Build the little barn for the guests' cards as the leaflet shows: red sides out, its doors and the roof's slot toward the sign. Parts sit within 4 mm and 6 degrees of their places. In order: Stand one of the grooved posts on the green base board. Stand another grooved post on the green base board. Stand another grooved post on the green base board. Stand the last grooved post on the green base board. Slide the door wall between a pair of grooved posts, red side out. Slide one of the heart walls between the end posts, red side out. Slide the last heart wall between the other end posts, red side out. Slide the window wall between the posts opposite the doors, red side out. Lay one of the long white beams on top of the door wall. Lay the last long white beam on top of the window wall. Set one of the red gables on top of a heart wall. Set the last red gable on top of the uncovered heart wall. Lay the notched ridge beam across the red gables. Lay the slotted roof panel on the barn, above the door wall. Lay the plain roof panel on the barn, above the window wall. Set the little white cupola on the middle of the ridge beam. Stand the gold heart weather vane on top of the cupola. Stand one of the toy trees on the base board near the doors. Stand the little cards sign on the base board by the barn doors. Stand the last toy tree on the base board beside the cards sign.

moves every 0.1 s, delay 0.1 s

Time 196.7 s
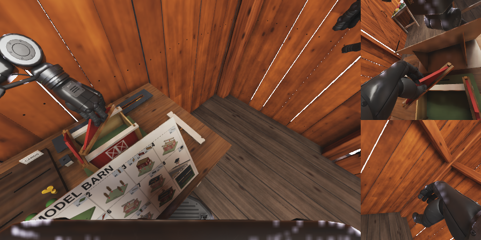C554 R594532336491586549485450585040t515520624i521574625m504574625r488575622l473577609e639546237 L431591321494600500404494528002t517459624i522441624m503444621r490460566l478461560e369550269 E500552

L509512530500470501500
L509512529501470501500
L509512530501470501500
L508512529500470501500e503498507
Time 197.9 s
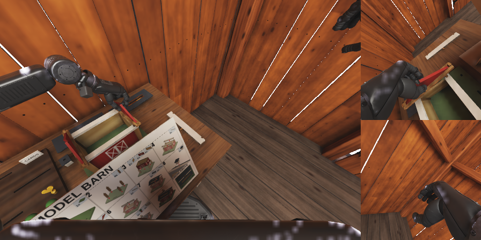C554 R594532336491586549485450585040t515520624i521574625m504574625r488575622l473577609e639546237 L439606349495600492424491435002t517459624i522441624m503444621r490460566l478461560e374552278 E500552

hold
L500499500
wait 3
L499498500
hold
hold
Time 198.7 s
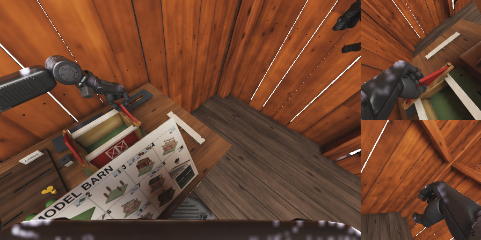C554 R594532336491586549485450585040t515520624i521574625m504574625r488575622l473577609e639546237 L439606349495600492424491435002t517459624i522441624m503444621r490460566l478461560e374553278 E500552

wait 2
L499501500500502500500
L498502500501504499500
L498503500501505499500
L498503500501504499500
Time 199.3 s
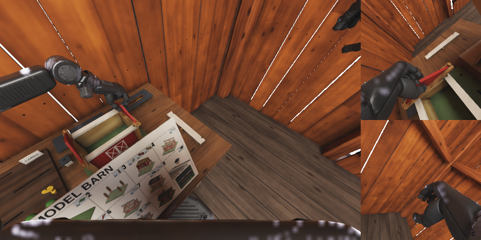C554 R594532336491586549485450585040t515520624i521574625m504574625r488575622l473577609e639546237 L439607349495600492423492437002t517459624i522441624m503444621r490460566l478461560e374553278 E500552

L499504500500504499500
L499504500500504499500
L499504500500503499500
L500503500
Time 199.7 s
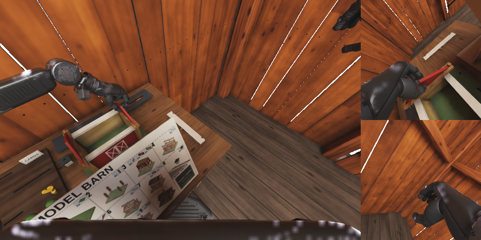C554 R594532336491586549485450585040t515520624i521574625m504574625r488575622l473577609e639546237 L438608349496600493419493442002t517459624i522441624m503444621r490460566l478461560e374554278 E500552

L500503500
L500504500
L499505500
L499505500
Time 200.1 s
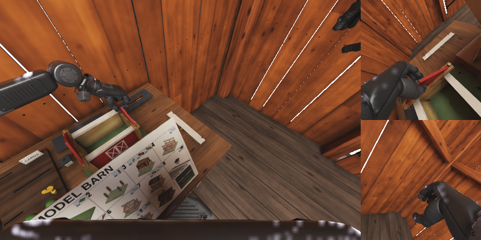C554 R594532336491586549485450585040t515520624i521574625m504574625r488575622l473577609e639546237 L438610349497600493418494443002t517459624i522441624m503444621r490460566l478461560e374554278 E500552

L499505500
L500505500
L500504500
hold
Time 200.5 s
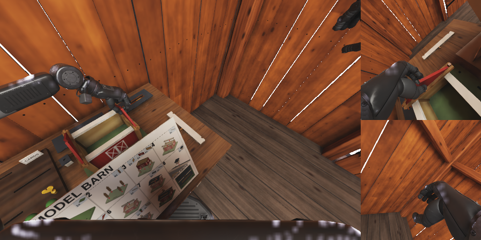C554 R594532336491586549485450585040t515520624i521574625m504574625r488575622l473577609e639546237 L438612349497600493418494443002t517459624i522441624m503444621r490460566l478461560e374555278 E500552

hold
Lt500491497i500504499m500503499
Lt501500500i500501500m500501500
Lt500501500i500499500m500499500
Lt500501500i500498500m500498500
Lt500501500i500497500m500497500
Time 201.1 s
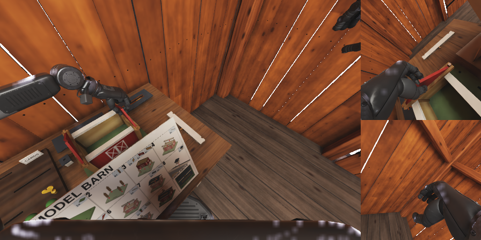C554 R594532336491586549485450585040t515520624i521574625m504574625r488575622l473577609e639546237 L438613349497600493418493443006t518462624i522439624m503443621r490460566l478461560e374555278 E500552

Lt500502500i500497500m500497500
Lt499514500i500490501m500489502
Lt498519500i501484501m501482503
Lt498522500i501481501m502478503
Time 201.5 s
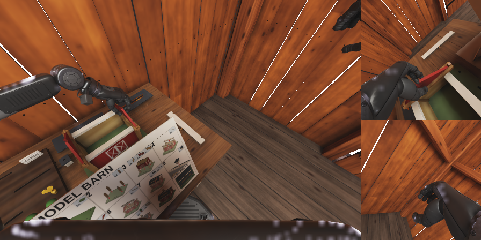C554 R594532336491586549485450585040t515520624i521574625m504574625r488575622l473577609e639546237 L438613349497600493418493443019t517468625i522433625m503436622r490460566l478461560e374555278 E500552

Li501487501m502485502
Li501495500m502494501
Li501501500m501501501
Lm501502500
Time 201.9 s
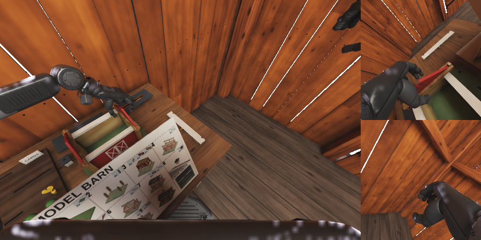C554 R594532336491586549485450585040t515520624i521574625m504574625r488575622l473577609e639546237 L438613349497600493418493443053t515486624i524418625m506419625r490460566l478461559e374555278 E500552

hold
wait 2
L500497500
L500493500
L500486500
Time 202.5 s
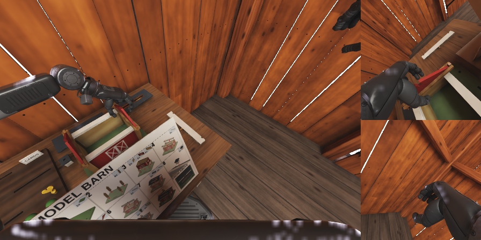C554 R594532336491586549485450585040t515520624i521574625m504574625r488575622l473577609e639546237 L438613349497600493418493443052t515487624i524419625m506420625r490460566l478461559e374555278 E500552

L499479499
L502474500e500489501
L506471501
L517477504499499499500
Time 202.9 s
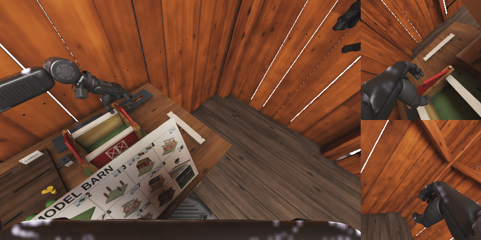C554 R594532336491586549485450585040t515520624i521574625m504574625r488575622l473577609e639546237 L439604349497600494418494442052t515487624i524419625m506420625r490460566l478461559e374552278 E500552

L530485507499498497500
L542497510498497496500
L548509511498497495500
L551520511498496495500e524508530
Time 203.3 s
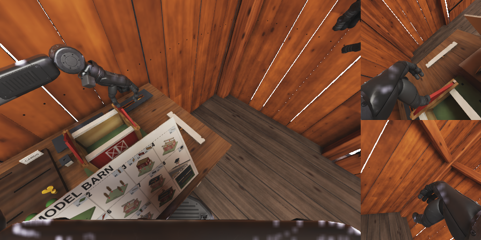C554 R594532336491586549485450585040t515520624i521574625m504574625r488575622l473577609e639546237 L452599352501600492420496440052t515487624i524419625m506420625r490460566l478461559e380552288 E500552

L552527511498496495500e526508530
L550530511499496495500
L549533511499496495500
L549531511499496495500
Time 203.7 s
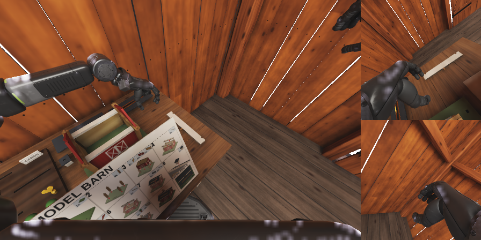C554 R594532336491587549485450585040t515520624i521574625m504574625r488575622l473577609e639546237 L470609356507599489423498437052t515487624i524419625m506420625r490460566l478461560e388555296 E500552

L549532510499497495500
L544532509499497496500
L537532508499497496500
L527532505e524516510
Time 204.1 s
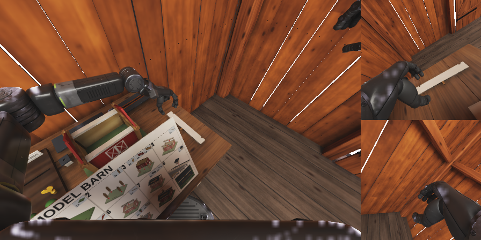C554 R594532336491587549485450585040t515520624i521574625m504574625r488575622l473577609e638546237 L492623360514598487426502433052t515487624i524419625m506420625r490460566l478461560e404565307 E500552

L515531501500498498500
L507529496
L503526492
L502523489
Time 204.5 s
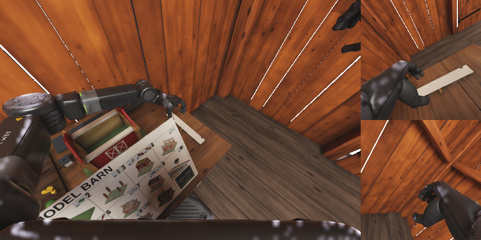C554 R594532336491587549485450585040t515520624i521574625m504574625r488575622l473577609e638546237 L498636360516598487427503431052t515487624i524419625m506420625r490460566l478461560e409571308 E500552

L503520487
L503517488
L502511491
L501507494
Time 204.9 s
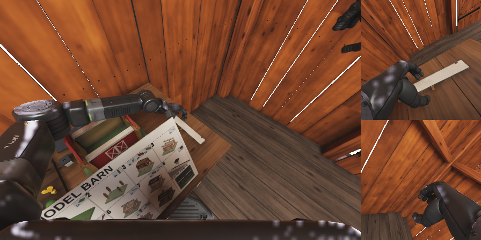C554 R594532336491586549485450585040t515520624i521574625m504574625r488575622l473577609e638546237 L499643357517598487427503431052t515487624i524419625m506420625r490460566l478461560e409574307 E500552

hold
L499500499
hold
hold
hold
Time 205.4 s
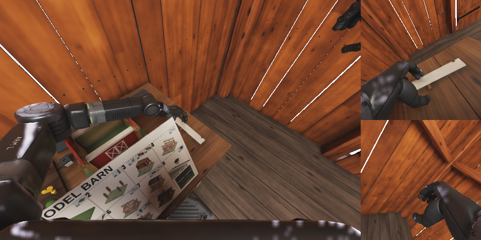C554 R594532336491586549485450585040t515520624i521574625m504574625r488575622l473577609e638546237 L500645355517598487427503431052t515487624i524419625m506420625r490460566l478461560e409576307 E500552

Lt501492500i497492500m498493500
Lt500489501i497497501m498491501
Lm498491501
Lt500490500i499499500m499491500
Lt501489500i499497500m500491500
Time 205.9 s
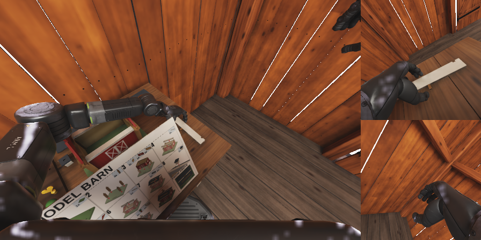C554 R594532336491586549485450585040t515520624i521574625m504574625r488575622l473577609e638546237 L500645355517598487427503431048t516476625i521416626m504410626r490460566l478461560e409576307 E500552

Lt501488499m500491500
Lt502489499m500491499
Lt501491499i500499501m500493500
Li500499500
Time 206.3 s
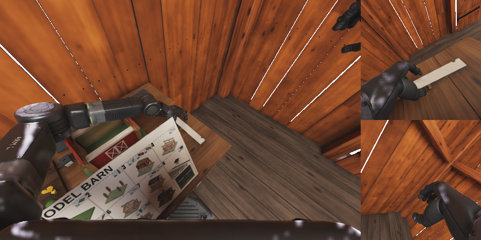C554 R594532336491586549485450585040t515520624i521574625m504574625r488575622l473577609e638546237 L500645355517598487427503431042t517463624i520412626m504399625r490460566l478461560e409576307 E500552

Li500498500m500498500
Li500497500
Li500498500
Li500498500
L499501500i500498500
L499503500
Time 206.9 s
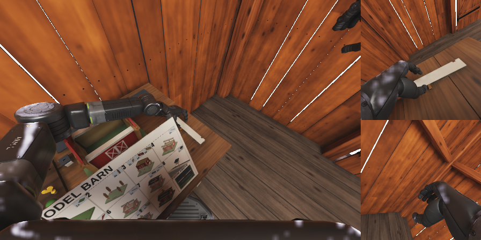C554 R594532336491586549485450585040t515520624i521574625m504574625r488575622l473577609e638546237 L500645355517598487427503431042t518460624i520408627m504397625r490460566l478461560e409576307 E500552

L498507500
L498511501i500498500
L498513501
L499510500i500498500
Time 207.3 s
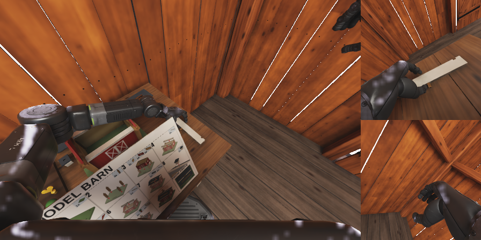C554 R594532336491586549485450585040t515520624i521574625m504574625r488575622l473577609e638546237 L499649356517598487427503431043t518460624i520406627m504397625r490460566l478461560e410577307 E500552

L499506500i500498500
L499502499501500500500i500498500
Li500498500
Li500497500
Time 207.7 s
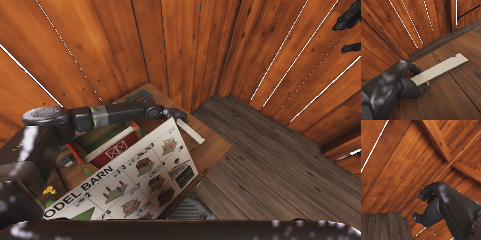C554 R594532336491587549485450585040t515520624i521574625m504574625r488575622l473577609e638546237 L499651356517598488427503431045t518460624i521403627m504397625r490460566l478461560e411579306 E500552

L499499500i500496499
Lt501494498i501496499m500506500
Li501501500m500509501
Lm500509500
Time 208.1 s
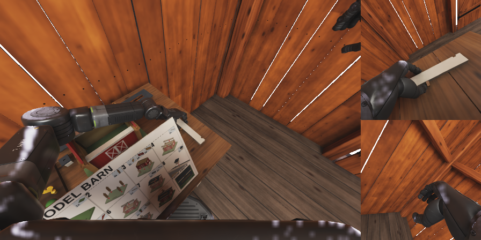C554 R594532336491586549485450585040t515520624i521574625m504574625r488575622l473577609e638546237 L499651356517598488427504431042t518457623i521400626m504400625r490460566l478461560e411579306 E500552

Lt501497499i501504501m500509500
Li500506501m500509500
Lt500498499i500506501m499509500
Lt499499499m499509500
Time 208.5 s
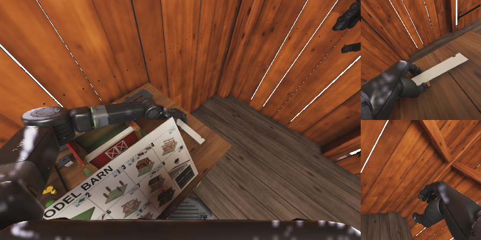C554 R594532336491586549485450585040t515520624i521574625m504574625r488575622l473577609e638546237 L499651356517598488427504431033t519455623i522406627m504408626r490460566l478461560e411579306 E500552

Lt498499499i500504500m499509499
Lt497498498i500504500m500509499
Lt497495498i500504500
Lt497491497i500506501
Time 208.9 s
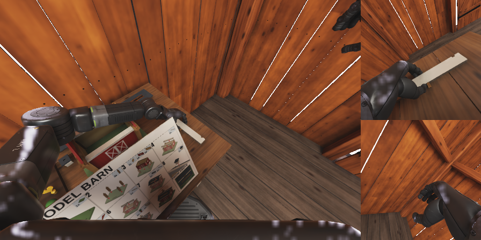C554 R594532336491586549485450585040t515520624i521574625m504574625r488575622l473577609e638546237 L499651356517598488427504431032t517458623i522410627m502412626r490460566l478461560e411579306 E500552

hold
hold
L499497500e500495502
L499492501
L498486504
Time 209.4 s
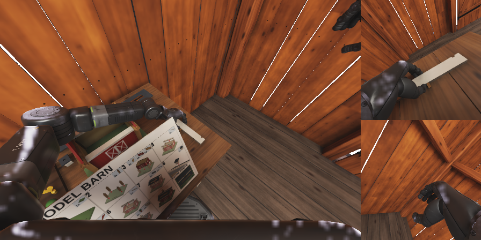C554 R594532336491586549485450585040t515520624i521574625m504574625r488575622l473577609e638546237 L499650356516598488427504431031t516458623i522411628m502412626r490460566l478461560e410577307 E500552

L497481507
L495478510t501494498m500506499
L495476512499500499500m500507499
L495470512499499500500
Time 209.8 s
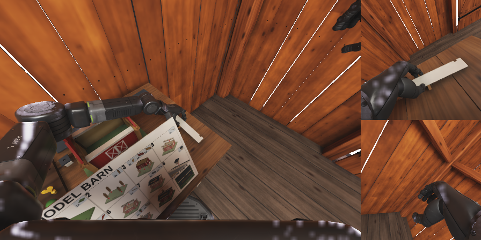C554 R594532336491587549485450585040t515520624i521574625m504574625r488575622l473577609e638546237 L498644358516598488427504431026t515455622i522414628m503414625r490460566l478461560e410575307 E500552

L494463509
L489456502497496502500e490472502
L483453496494491505500
L474454490490485508500
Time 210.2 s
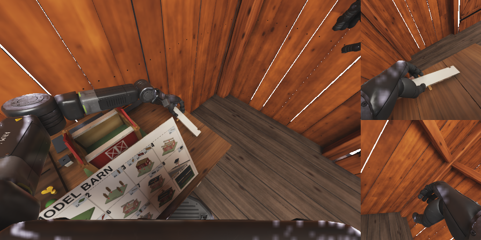C554 R594533336491587549485450585040t515520624i521574625m504574625r488575622l473577609e638546236 L495629361516598485430500428025t516455623i522415628m502415625r490460566l478461559e406564308 E500552

L466457486487481510500
L461460484484479511500
L459460484482478510500
L459461484481478509500
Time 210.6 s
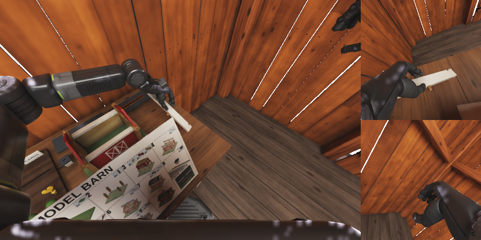C554 R594533336491587549485450585040t515520624i521574625m504574625r488575622l473577609e638546237 L484614357509596473449481416025t516455623i522415628m502415625r490460566l478461559e401554306 E500552

L458462484481477508500e487472490
Re500501501 L457464484480477506500
L457467484479477504500
L457474484479478502500
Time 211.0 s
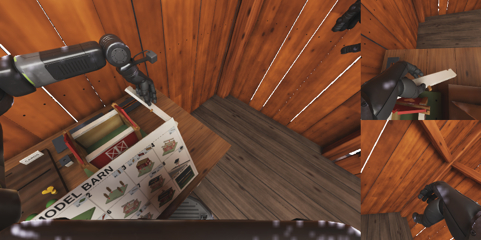C554 R594533336491586549485450585040t515520624i521574625m504574625r488575622l473577609e638546237 L465597349513586450483452414025t516455623i522415628m502415625r490460566l478461560e393543301 E500552

L457479484479478501500
L455487484479478500500e482496482
L456492484479478498500e481498480
L456496483480478496500
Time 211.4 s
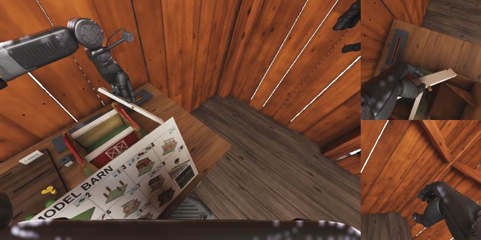C554 R594532336491586549485450585040t515520624i521574625m504574625r488575622l473577609e639546237 L451589343527572436506432427025t516455623i522415628m502415625r490460566l478461560e388541295 E500552

L456498482480478495500
L455501482481478493500
L456503482482478492500
L457504481482478490500
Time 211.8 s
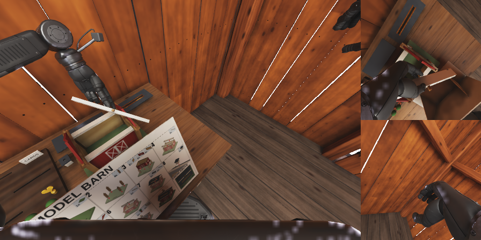C554 R594532336491586549485450585040t515520624i521574625m504574625r488575622l473577609e639546237 L435588336553550431519414452024t516455623i522415628m502415625r490460566l478461559e379543286 E500552

L458504482483479490500
L464508484486482491500
L473511488490486493500
L485512492494491495500
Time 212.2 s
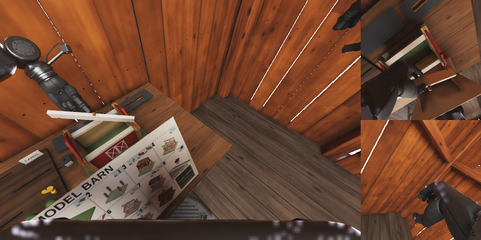C554 R594532336491586549485450585040t515520624i521574625m504574625r488575622l473577609e639546237 L419590329578525443517403480024t516455623i522415628m502415625r490460566l478461560e371549273 E500552

L493510497
hold
hold
hold
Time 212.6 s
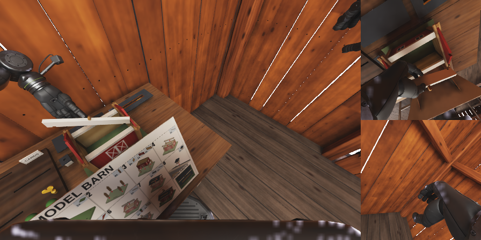C554 R594532336491586549485450585040t515520624i521574625m504574625r488575622l473577609e639546237 L416593327582520447514402485024t516455623i522415628m502415625r490460566l478461560e371550271 E500552

hold
hold
E508498
E532491
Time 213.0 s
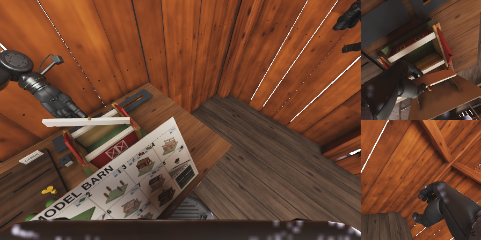C554 R594532335491586549485450585040t515520624i521574625m504574625r488575622l473577609e639546237 L416593327582521446515402485024t516455623i522415628m502415625r490460566l478461560e371550271 E500552

E564481
E593472
E608467
E602469
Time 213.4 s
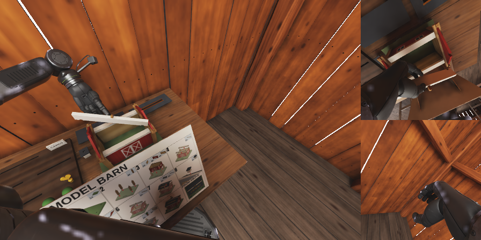C549 R619534305505586550509450586040t515520624i521574625m504574625r488575622l473577609e635547198 L445594346564521426510402481024t516455623i522415628m502415625r490460566l478461560e386551304 E516547

E577476
hold
hold
hold
